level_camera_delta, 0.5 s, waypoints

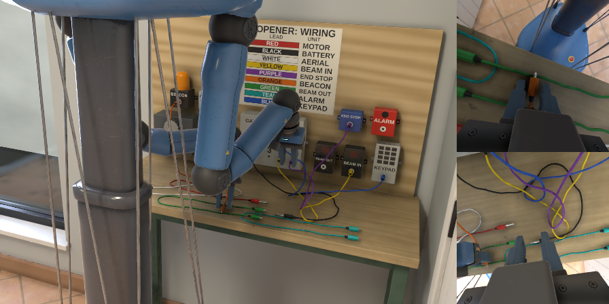R 203 514 1371, 14 92 37, 94 0 -34, 27. L 7 679 1385, -7 92 -39, -99 0 17, 26. Base. Camera 699, 1 34 94, 100 -3 0

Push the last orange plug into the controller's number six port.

R500500500 L500500500500500500474 B500500500
